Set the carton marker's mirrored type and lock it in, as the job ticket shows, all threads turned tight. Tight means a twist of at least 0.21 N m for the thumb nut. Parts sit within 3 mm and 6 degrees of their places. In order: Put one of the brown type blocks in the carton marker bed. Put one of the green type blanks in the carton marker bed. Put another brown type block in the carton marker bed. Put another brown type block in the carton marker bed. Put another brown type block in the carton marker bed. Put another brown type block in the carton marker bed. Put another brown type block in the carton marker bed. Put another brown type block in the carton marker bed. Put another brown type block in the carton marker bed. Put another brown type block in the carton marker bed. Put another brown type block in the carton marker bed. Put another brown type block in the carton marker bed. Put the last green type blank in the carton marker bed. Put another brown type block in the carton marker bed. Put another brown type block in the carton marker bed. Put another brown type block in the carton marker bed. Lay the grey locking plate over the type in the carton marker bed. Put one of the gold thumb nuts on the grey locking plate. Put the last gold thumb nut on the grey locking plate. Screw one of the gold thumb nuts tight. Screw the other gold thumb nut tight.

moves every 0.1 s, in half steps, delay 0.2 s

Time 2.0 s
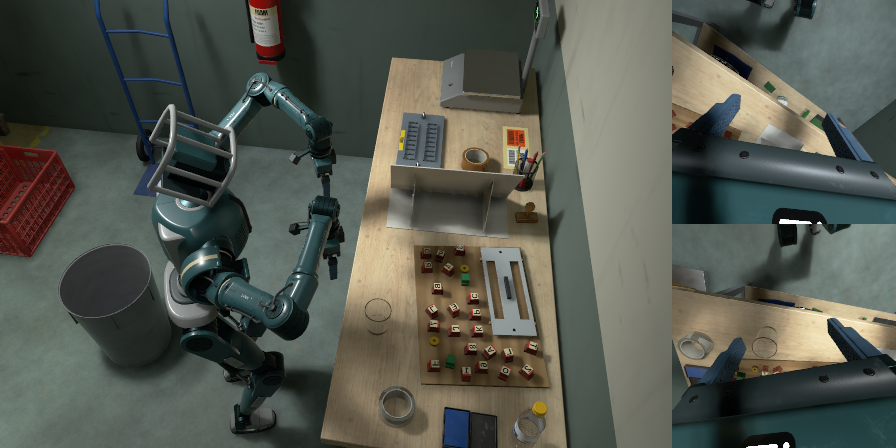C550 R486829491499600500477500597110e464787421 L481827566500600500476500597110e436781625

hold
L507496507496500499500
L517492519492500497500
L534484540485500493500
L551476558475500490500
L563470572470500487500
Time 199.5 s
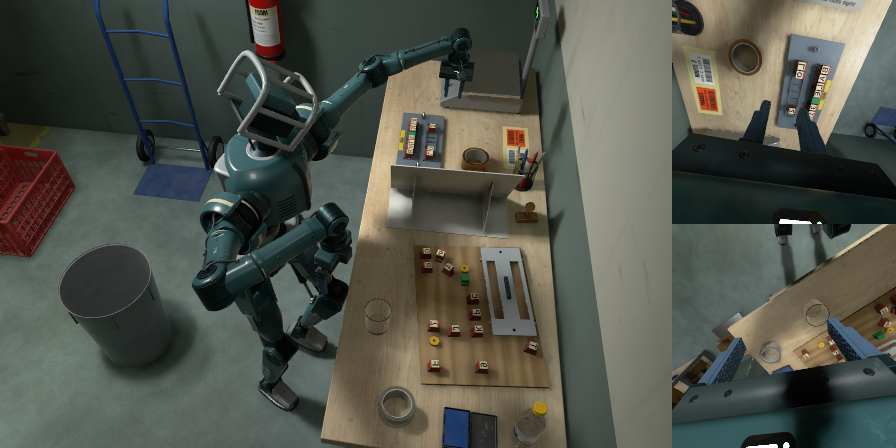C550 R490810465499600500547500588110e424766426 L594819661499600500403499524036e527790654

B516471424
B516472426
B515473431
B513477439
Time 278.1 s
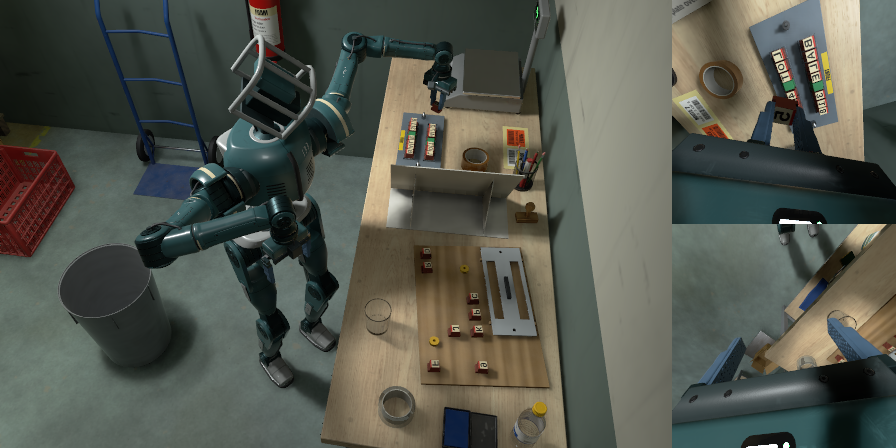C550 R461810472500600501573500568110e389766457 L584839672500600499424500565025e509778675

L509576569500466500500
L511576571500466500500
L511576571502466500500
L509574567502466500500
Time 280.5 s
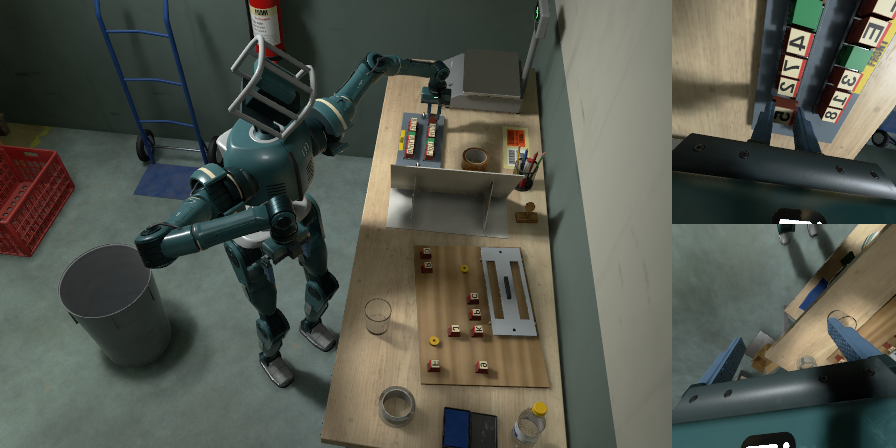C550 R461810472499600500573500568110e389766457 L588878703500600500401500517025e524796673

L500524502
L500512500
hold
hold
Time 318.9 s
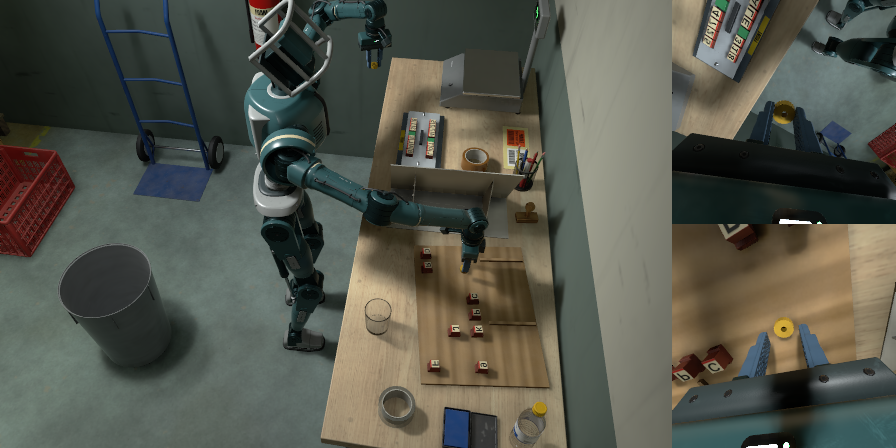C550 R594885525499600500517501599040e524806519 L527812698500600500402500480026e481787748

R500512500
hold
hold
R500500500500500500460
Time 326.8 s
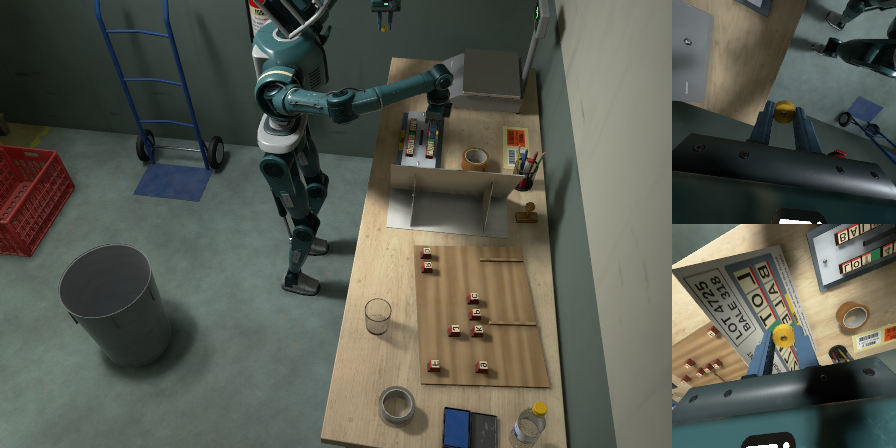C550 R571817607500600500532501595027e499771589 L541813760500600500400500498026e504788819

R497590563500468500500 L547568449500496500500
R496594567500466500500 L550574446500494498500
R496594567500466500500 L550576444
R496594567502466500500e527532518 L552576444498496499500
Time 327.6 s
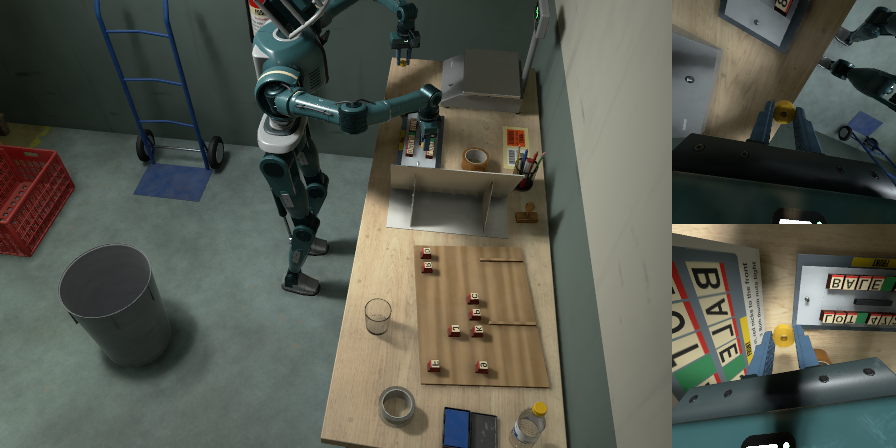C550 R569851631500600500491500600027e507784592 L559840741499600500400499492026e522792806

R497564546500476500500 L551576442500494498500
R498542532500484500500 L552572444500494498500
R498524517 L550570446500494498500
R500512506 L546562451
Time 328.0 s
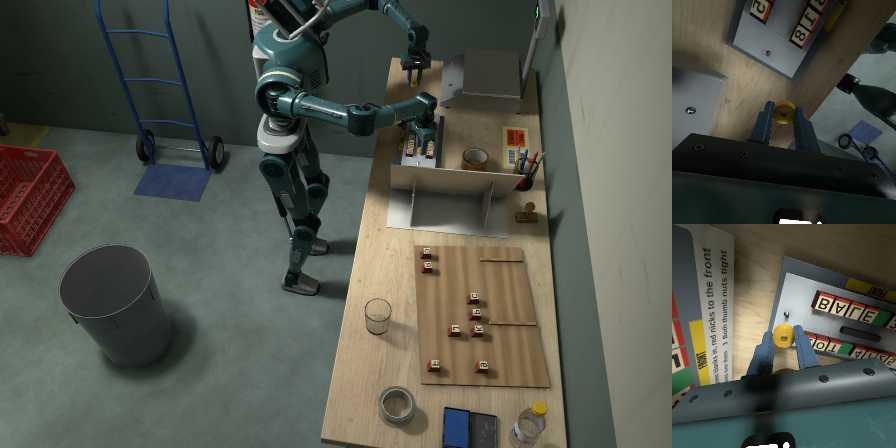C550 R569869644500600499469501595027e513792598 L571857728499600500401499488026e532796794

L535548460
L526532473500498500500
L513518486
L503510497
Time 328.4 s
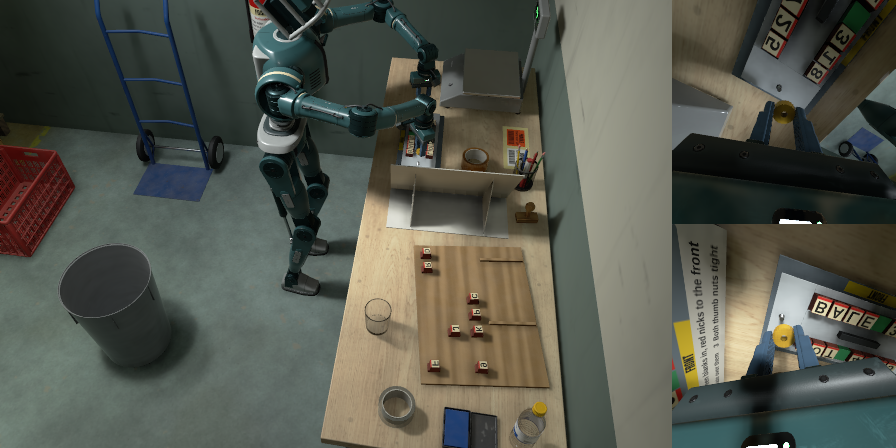C550 R569871645500600500467500594027e514794599 L579869719500600500401500486026e539803781

hold
hold
hold
R497514497 L504514499
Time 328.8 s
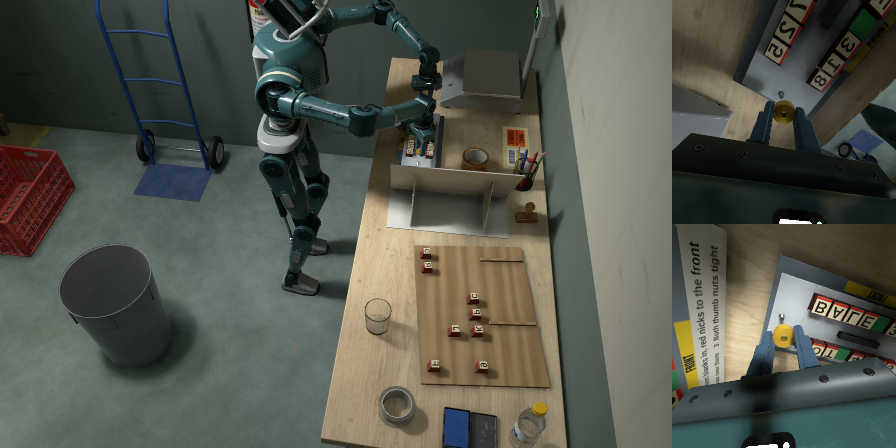C550 R569871645500600500467500594027e514794599 L580871718500600500401500485026e540804779

R497528495 L506528499
R494542493 L506542499
R497544495502498500500e502514501 L504542499500500498500
R497538497e503510503 L502536500
R500524500500500500500e503512503 L500524500
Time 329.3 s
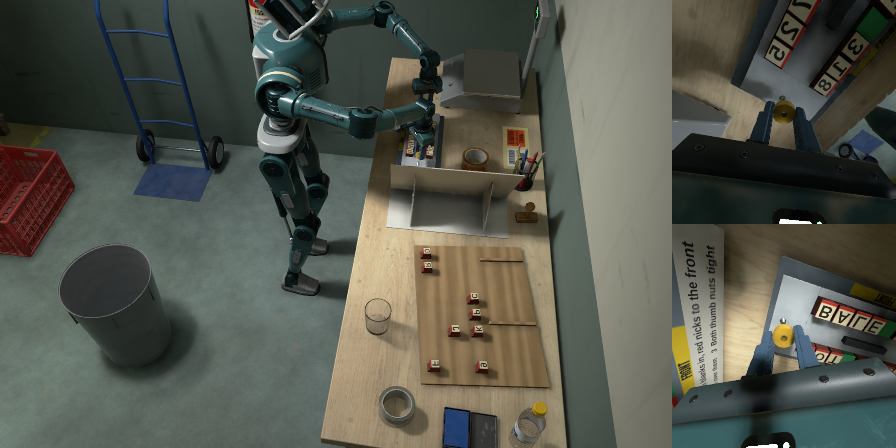C550 R568876644500600500467500594027e514797599 L581876718499600500401499485026e540807778

R500518500 L500518500
R500514500 L501512498
R498512500 L500510498
hold
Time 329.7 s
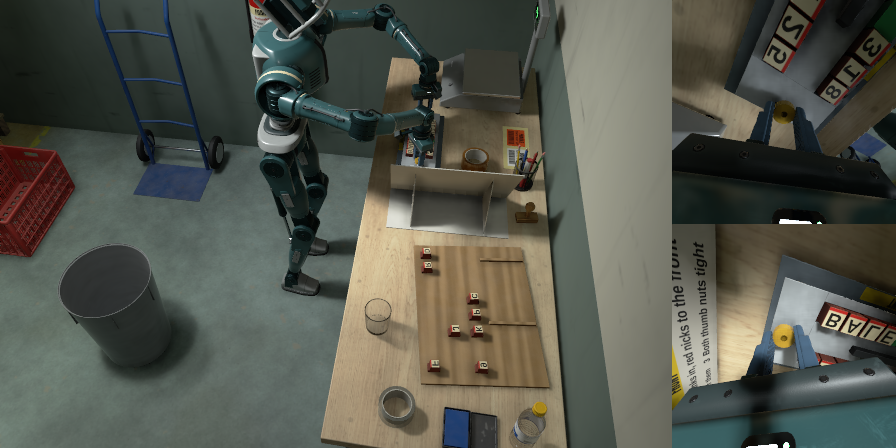C550 R568882644500600500466500594027e514799600 L582882718500600500401500485026e540809777

hold
R500502498500544500500 L500502500498544500500
R500502498500588500500 L500502500498588500500e500496502
R500502498502610500500 L500502500500610500500
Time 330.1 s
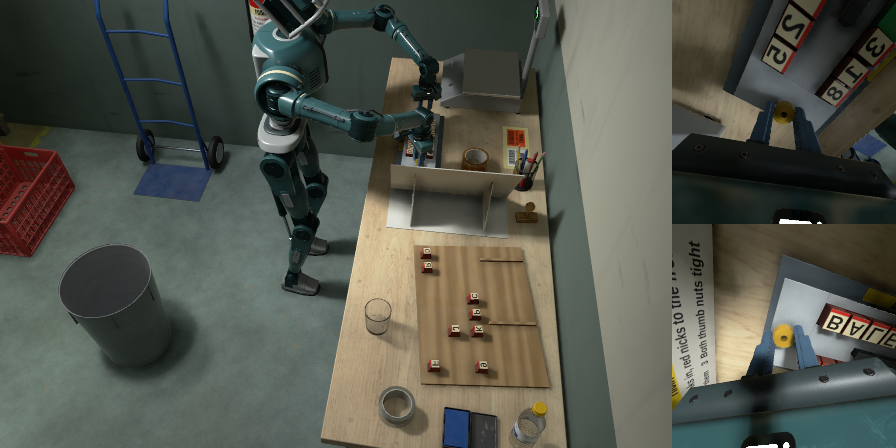C550 R568883644500600500469500595027e514800600 L581883718500600500401500488026e540810777

R500502498502614500500e500494502 L502502500500614498500
R500502498502612501500 L502502500500614498500
R500502498502614501500 L502502500500614498500
R500502498502612500500 L502502500500612498500e501496498
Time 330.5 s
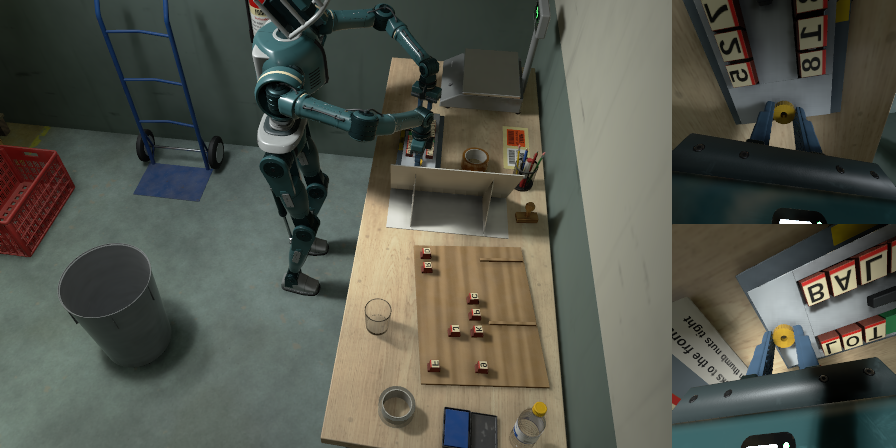C550 R568883644500600500544500590027e514799600 L581883718500600500421500561026e540809777

R500502498500612500500 L502502500500614500500
R500502498500612500500 L502502500500614500500
R500502498502612500500e502490501 L501502498500614498500e502494500
R498502499502612500500 L501502498500614498500
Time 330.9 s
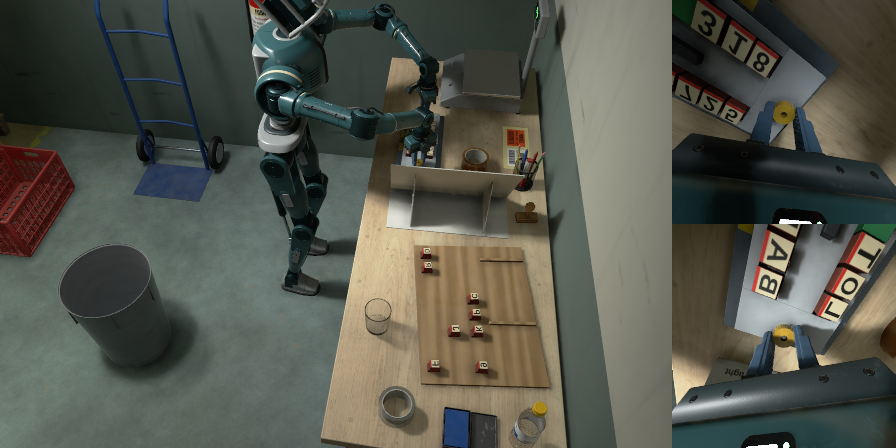C550 R568883644500600500595500531027e515798601 L581883718499600500489500599026e540809777

R497502497500612500500 L501502498500612498500
R498502499500614502500 L501502498500614500500
R498502499500612502500 L501502498500614500500e501500498
R498502499500610502500 L501502498500612500500
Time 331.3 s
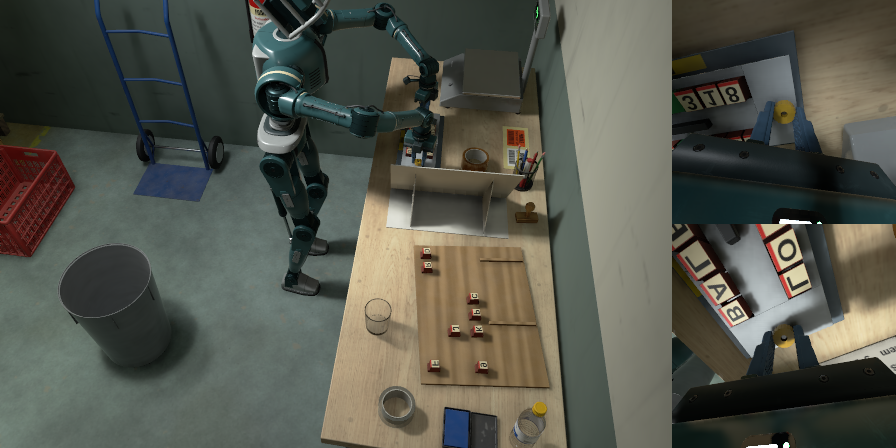C550 R568883644501600500588500452027e515797601 L582883718500600500564500577025e540808777

R498502499500612502500e502486508 L501502498500612500500e500498498
R498502499502612501500 L501502498500612500500
R498502499502610500500 L501502498500612498500e501494498
R498502499500612500500 L501502498500614498500
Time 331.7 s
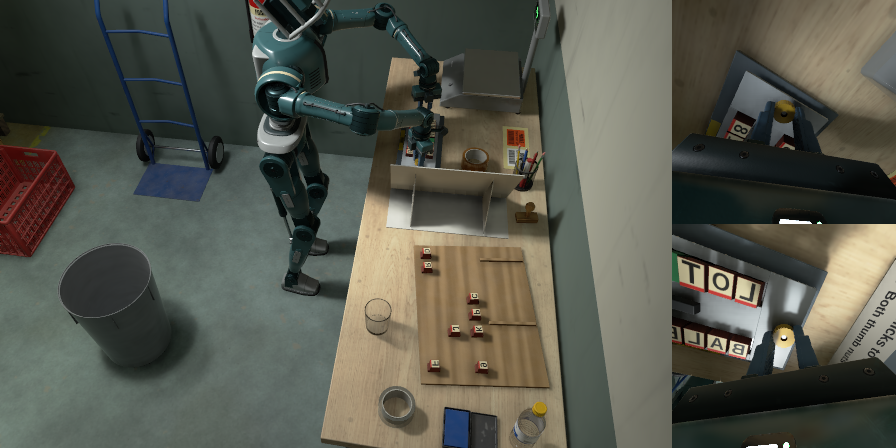C550 R568883644500600500527500404026e515795602 L581883718500600500600500507025e540808777

R498502499500612502500 L501502498500612500500
R498502499502612501500 L501502498500612498500
R500502498502612501500 L501502498500614498500e500498500
R500500498502612501500 L501502498500614498500
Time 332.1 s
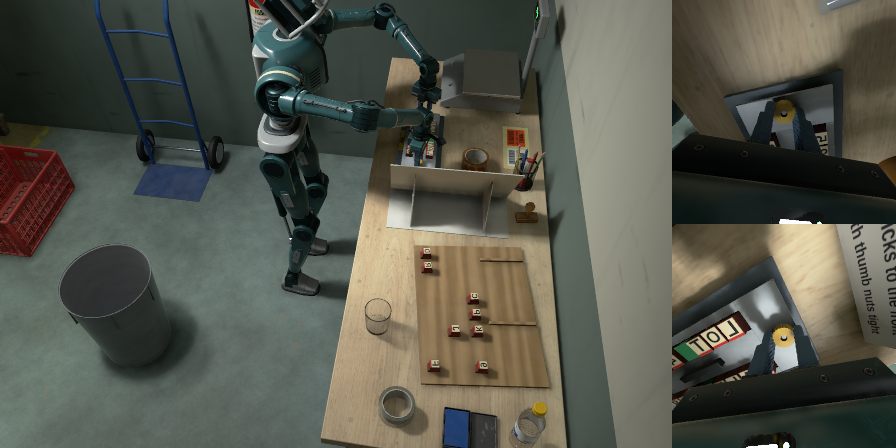C550 R568883644500600500449500414026e516793603 L581883718499600500574500433025e540808776

R500500498500612500500 L501502498498614499500
R500500498500612500500e500500500 L501502498498612499500e502496500
R500500498500612500500 L501500498500612498500
R500500498502614500500 L501500498498614499500
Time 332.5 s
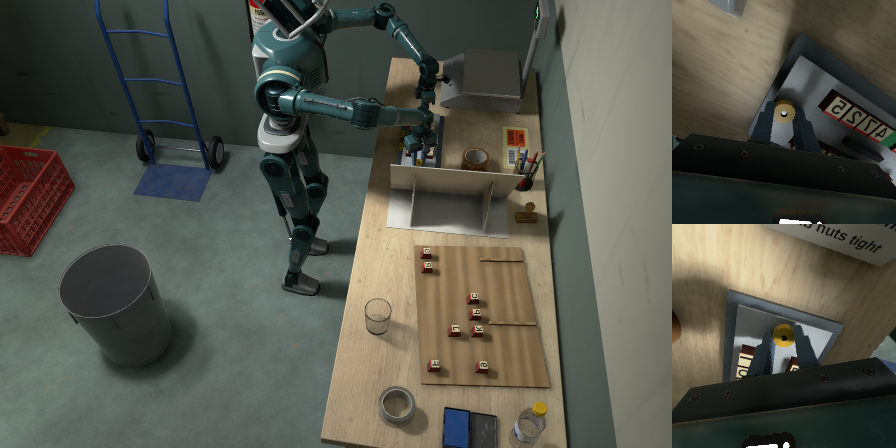C550 R568884644500600500403500476026e516791604 L581883718500600500503500400025e540808776

R500500498500604500500 L501500498498606499500
R500500498500568500500 L501500498500570498500
hold
hold
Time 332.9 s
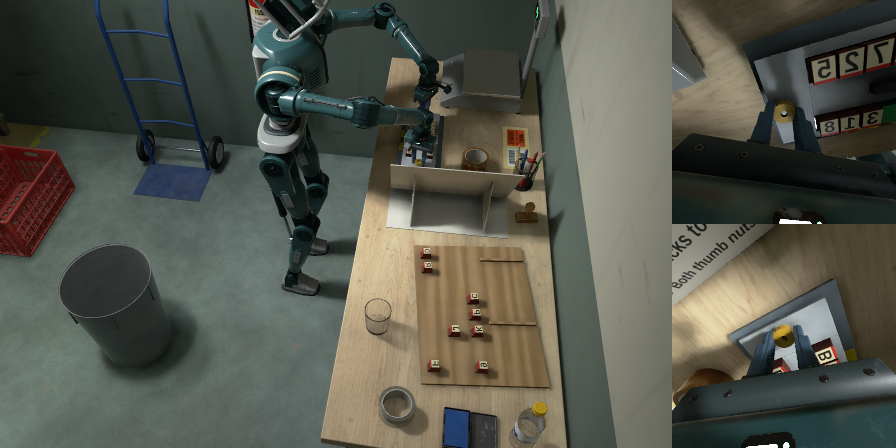C550 R568884644500600500413500549026e516791604 L581883718500600500433500426025e540807777

R500500498500500500500 L501500498498500500500
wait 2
R500500500500500500514 L501500498500500500514
hold
R500500500
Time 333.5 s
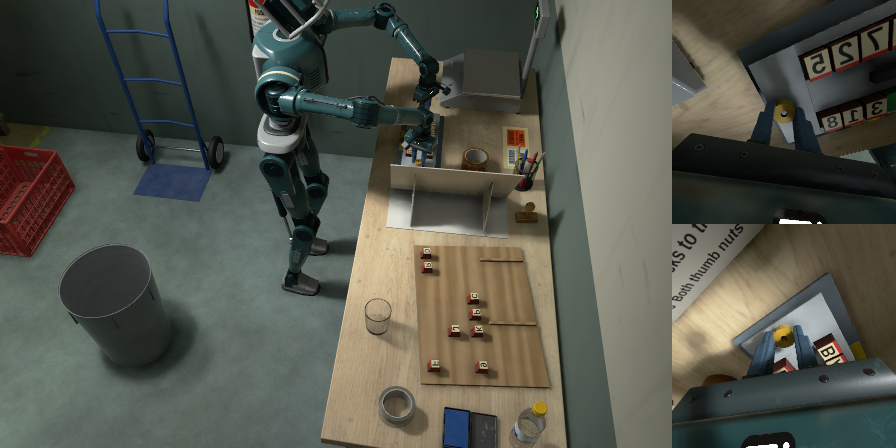C550 R568884644500600500416500554025e516790605 L581883718500600500429500429025e540808777

hold
R500500500500492500500 L500500500498490500500
R500500500500454500500 L500500500498452500500e500496500
R500500500500412500500 L500500500500412500500
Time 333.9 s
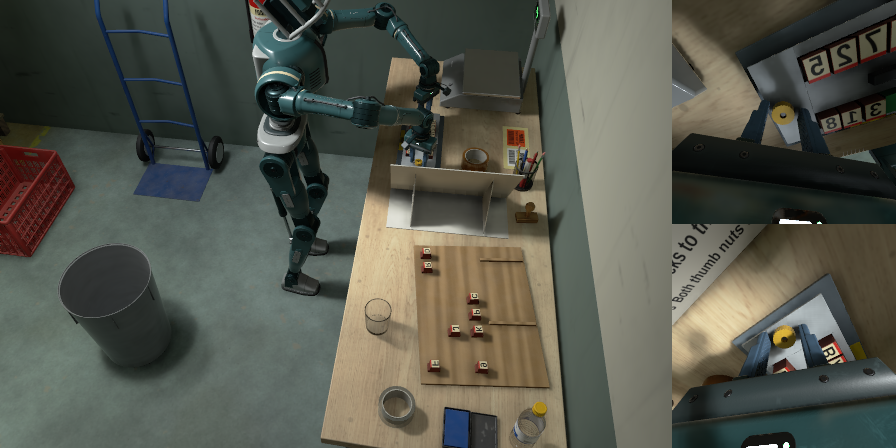C550 R568884644500600500416500554039e516790604 L582883717500600500429500429039e540808776

R500500500498390500500 L500500500500390500500
R500502500498386500500 L500502500500386500500e502498500
R500500500498386500500 L500500500500386500500
R500500500500386500500 L500498500500386502500
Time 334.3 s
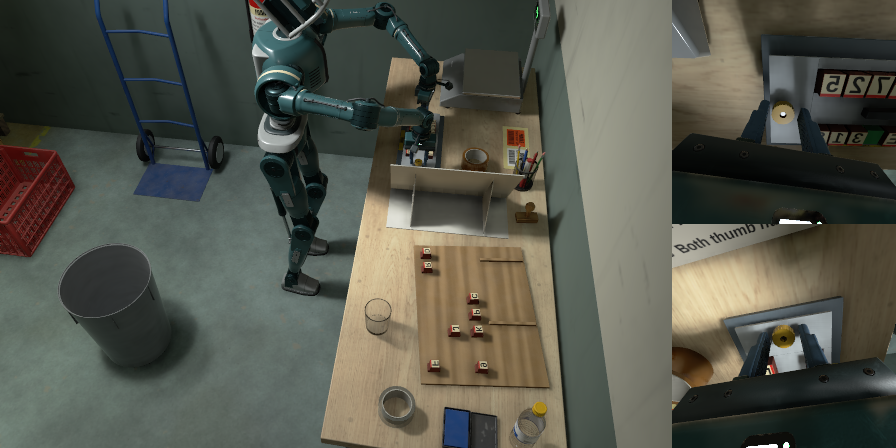C550 R567884644500600500400500504039e516792604 L581884717500600500474500403039e540808776

R500498500500386500500 L500498500500384502500
R500500500498386500500e500502500 L500500500500384502500e500502498
R500500500498386500500 L500500500500384500500
R500500500500386500500 L500500500500386500500e500498500
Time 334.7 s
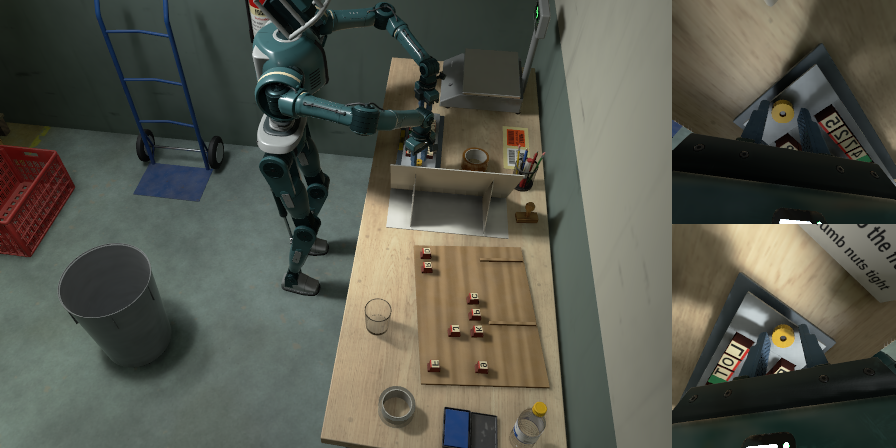C550 R568883644500600500429500430039e515795602 L582883718500600500554500416039e540808777

R500502500500386500500 L498502500500386500500
R500500500500386498500 L500498500500386500500
R500500500500384498500 L500498500500384502500e500498500
R500500500500384500500 L500500500500384502500
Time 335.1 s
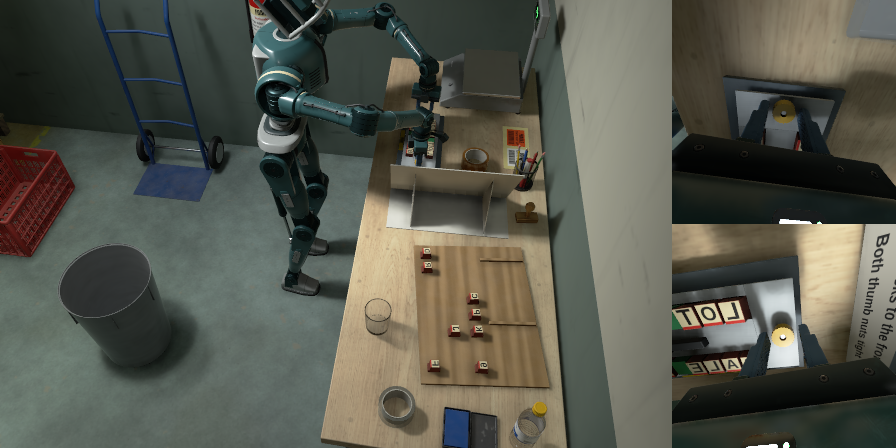C550 R568883644500600500502500400039e515796601 L581883717500600500598500482039e540808777

R500500500498384500500 L500500500500384500500
R500500500498386500500 L500500500500384500500e500502500
R500498502500386500500 L500500500500384502500
R500498500500384500500e500502500 L500500500500384502500
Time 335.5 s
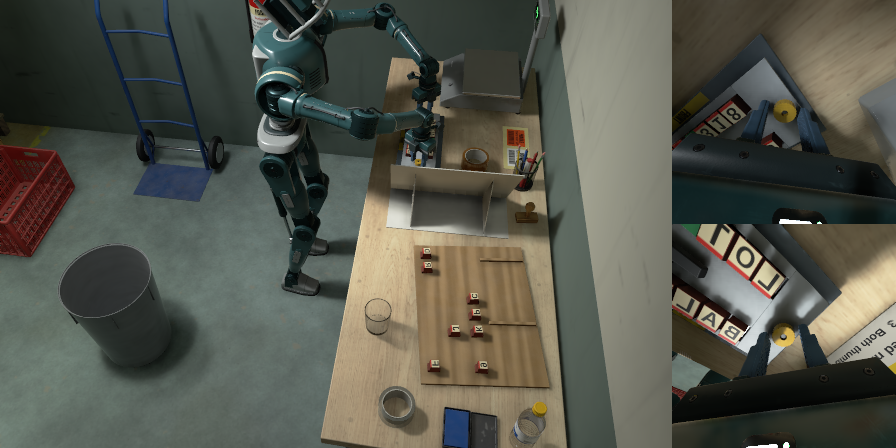C550 R568884644500600500575500434039e515798600 L582883717500600500580500560039e540808777

R500500498498384500500 L500500500500384500500
R500500500498386500500 L500500500500384500500e499500502
R500502500500386500500 L500500500500386500500
R500500500500386500500 L502498500500386500500
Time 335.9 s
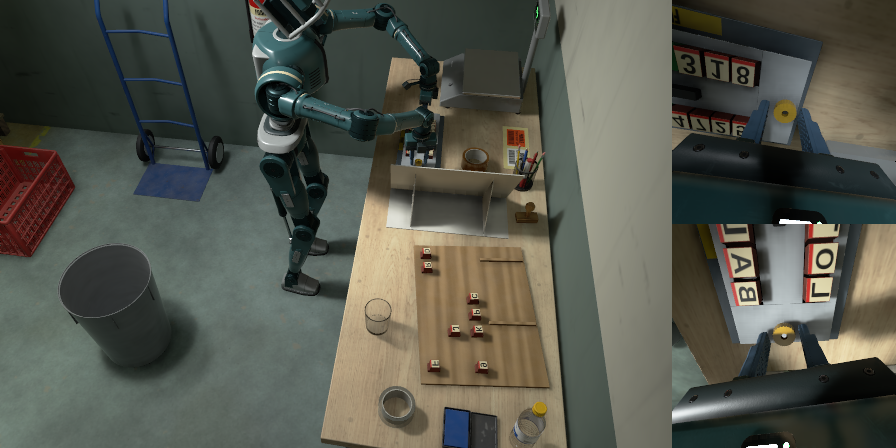C550 R568883644500600500599500511039e514799600 L582883717500600500509500600039e540809777

R500500500500384500500 L500500500500384500500e499502502
R500498500500386500500 L500500502500384500500
R500500500500386498500e500498500 L500500500500384500500e499500502
R500500500498386499500 L500500500500384500500
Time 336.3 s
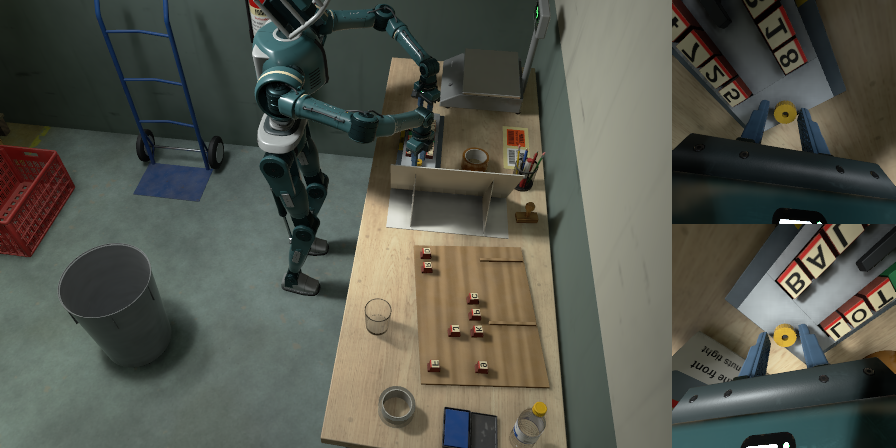C550 R568883644500600500560500580039e514800600 L582883717500600500433500574039e540809777

R500500500498386500500 L500500500500386500500e500500500
R500500500498392500500 L500500500500392500500
R500500500500430500500 L500500500500430500500
R500500500500474500500 L500500500500474500500
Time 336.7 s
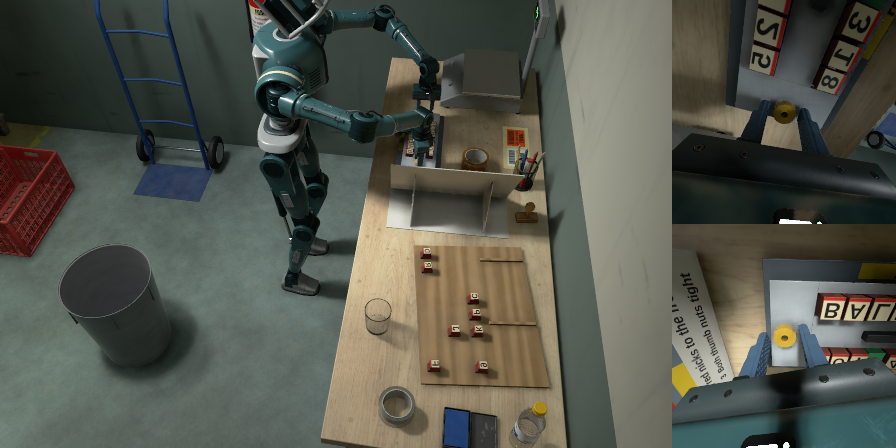C550 R568883644500600500482500598039e514800600 L582883718500600500400500501039e540810777

hold
R500500500500500500461 L500500500500500500461
hold
hold
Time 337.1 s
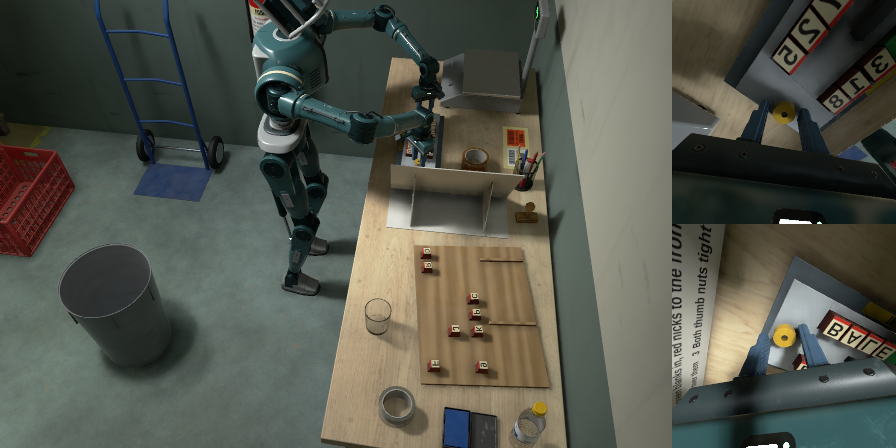C550 R568883644500600500453500588039e514801599 L582883718500600500405500470039e540810777

hold
L500500500
hold
R500500498500508500500 L500500500500508500500
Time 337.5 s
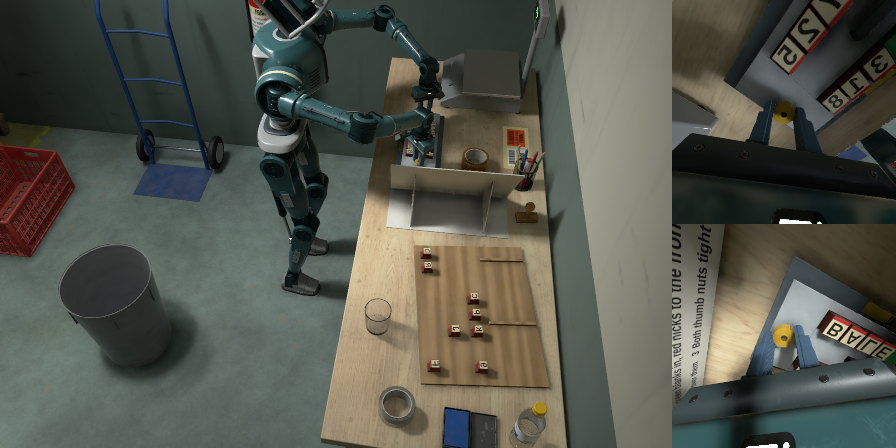C550 R568883644500600500453500588027e514801599 L581883718500600500405500470027e540810777

R500500498500546500500 L500500500500546500500
R500500498500588500500 L500500500500588500500e502490500
R500500498500610500500 L500500500500610500500
R500500498500616500500e503492503 L500500500500616500500
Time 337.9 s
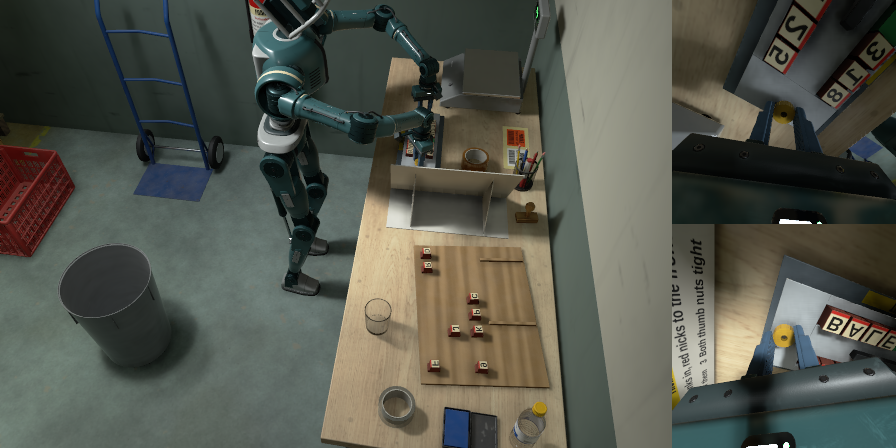C550 R568883644500600500472500596027e514801599 L581883718500600500400500491027e540810777

R500500498502616501500 L502500500500614500500
R500500498502616500500 L502500500500616498500
R500500498502618500500 L502500500500616498500
R500500498502616500500 L502500500500616500500e500494500
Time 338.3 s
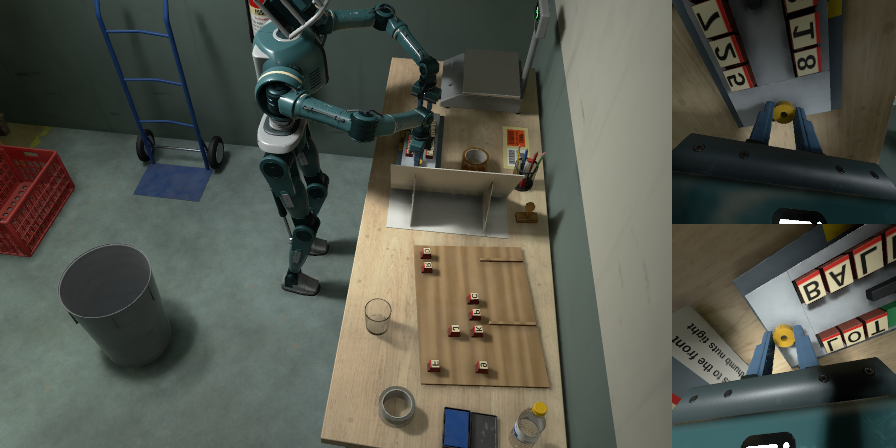C550 R568883644500600500551500586027e514800600 L581883718500600500425500567027e540809777

R500500498502616500500 L502500500500614498500
R499500496502616500500e500492500 L504500499500614498500
R499500496502618500500 L504500499500616498500
R499500496500618500500 L503500497500616498500
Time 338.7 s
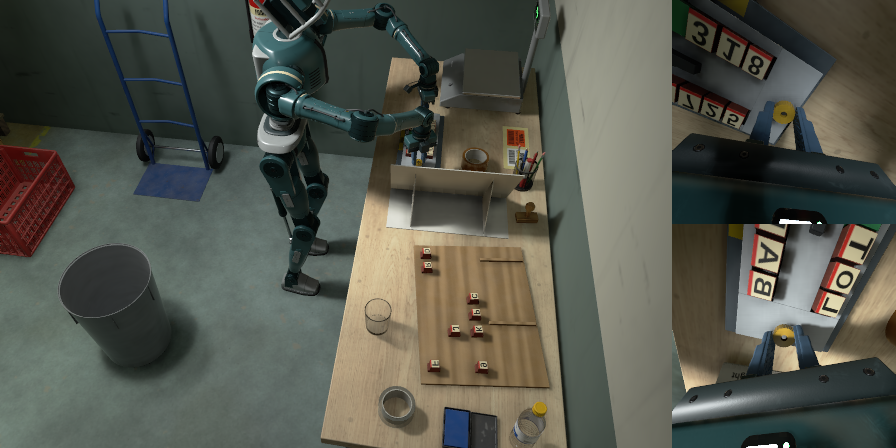C550 R568883644500600500598500520027e514800600 L581883718500600500498500600027e540809777

R499500496500616502500e501490504 L503500497500614498500e501494498
R497500497500616502500 L503500497498614500500
R497500497500616500500 L503500497498616500500
R497500497500616502500 L501500496498616499500
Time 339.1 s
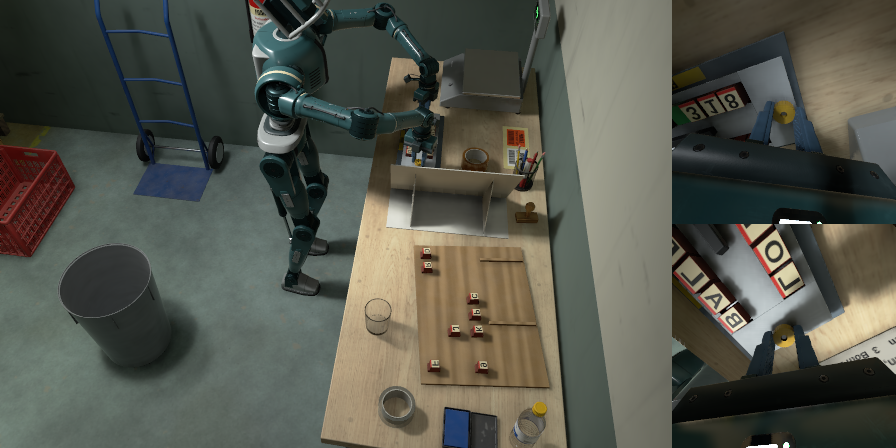C550 R568883644500600500587500450027e515798600 L581883718500600500565500576027e540808777

R497500497500616502500 L501500496498616499500e500496500
R498500499500616502500 L501500496500616498500
R498500499500616502500 L501500496500616498500
R498500499500618502500e502488508 L501500496498616499500e500500500
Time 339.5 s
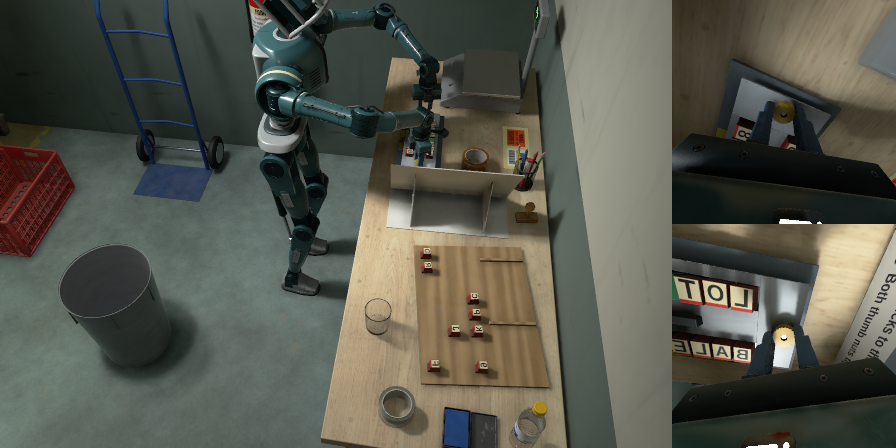C550 R568883644500600500522500402027e515797601 L581883718499600500600501503027e540808777

R498500499502618500500 L501500496498616499500
R498500499502616500500 L499500496500616498500
R498500499502616501500 L499500496500616498500e501498498
R498500499502616501500 L499500496498614499500
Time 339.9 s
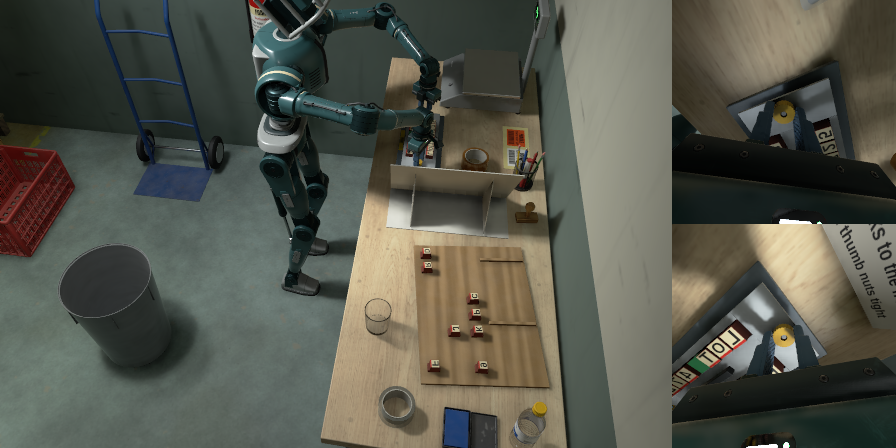C550 R568883644501600500434500425027e515795602 L582883718499600500562500421027e540808776

R498500499500616500500 L499500496498616500500e500494500
R498500499500616500500 L500500498498618500500
R498500499502616500500e502482508 L500500498498616500500
R500500498502610501500 L500500498498608499500
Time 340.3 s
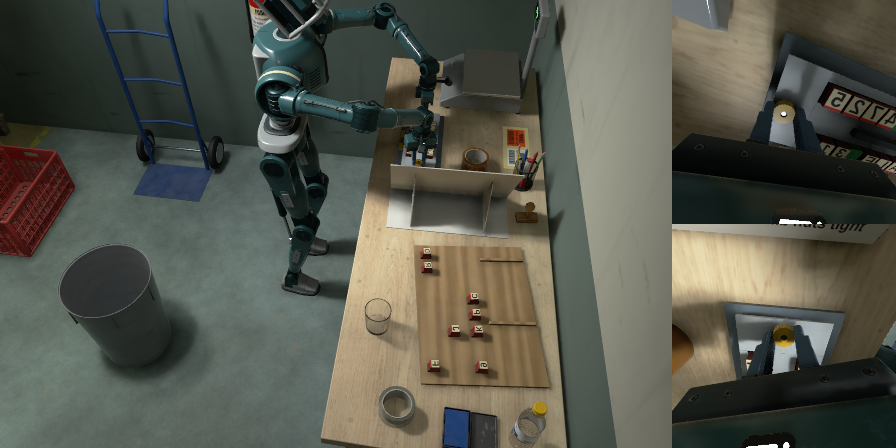C550 R568883644500600500400500497027e516793603 L582883718500600500484500401027e540807776

R498500499500572502500 L500500498498570499500
hold
R500500500500504500500
L500500498500500500500
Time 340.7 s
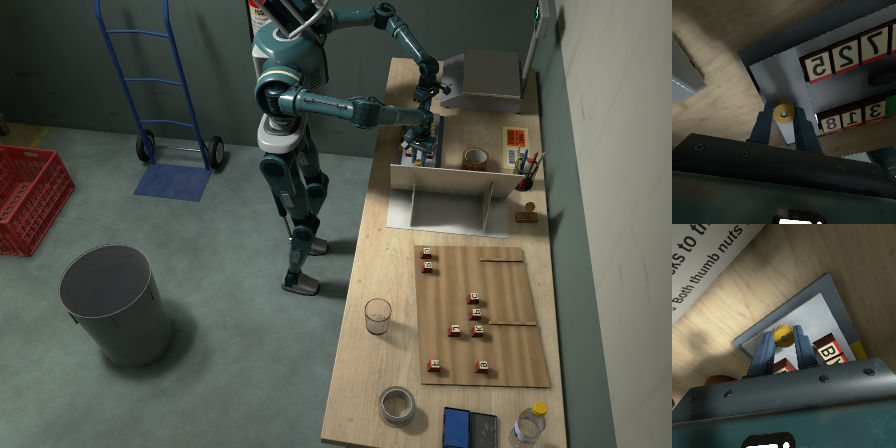C550 R568883644500600500417500556025e516791604 L582883718500600500430500429027e540807776

R500500500500500500514 L500500498500500500512
hold
L500500500
hold
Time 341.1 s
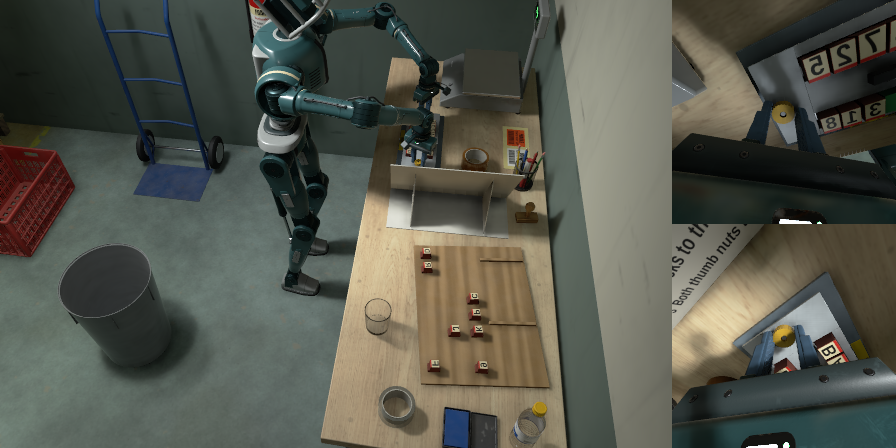C550 R568883644500600500417500556029e516791604 L582883717500600500429500429032e540807776

R500500500500492500500 L500500502500492500500
R500500500500454500500 L500500502500454500500e500498500
R500500500498412500500 L500500500500412502500
R500500500498390500500 L500500500500390502500e501498498
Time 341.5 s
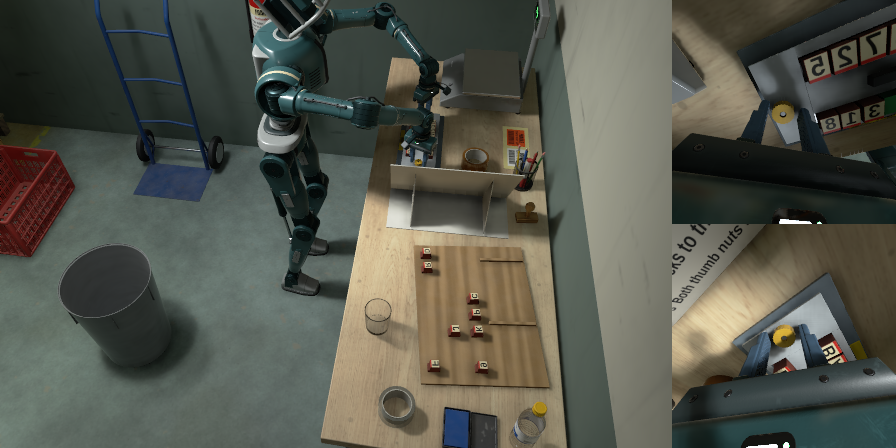C550 R568883644500600500414500551039e516791604 L582883717500600500433500425039e540808776

R500500500500386500500 L500500500500386500500
R500500500500386500500 L500500500500386500500
R500500500498386499500 L500500500500386500500e500498500
R500500500498384499500 L500500500500384500500
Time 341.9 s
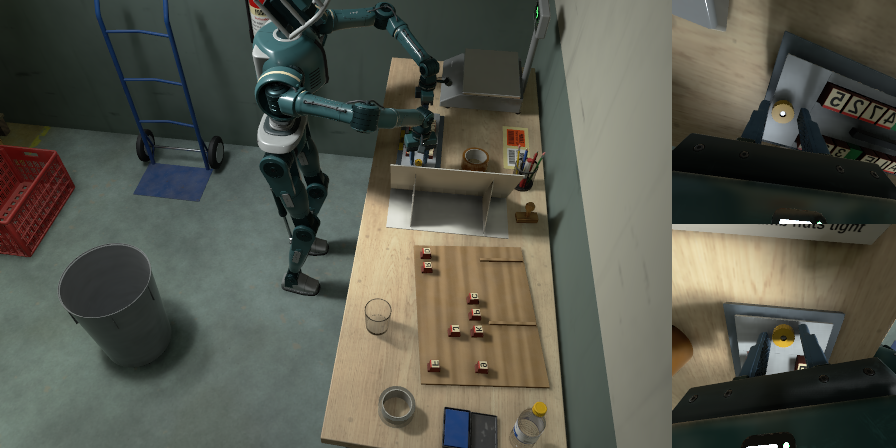C550 R568883644500600500403500477039e516793603 L582883717500600500505500400039e540807776

R500500500500384500500 L500498500500384500500
R500500500500386500500 L500500500500386502500e500500500
R500500500498384500500e500502500 L500500500500384502500
R500500500498384500500 L500500500500384500500
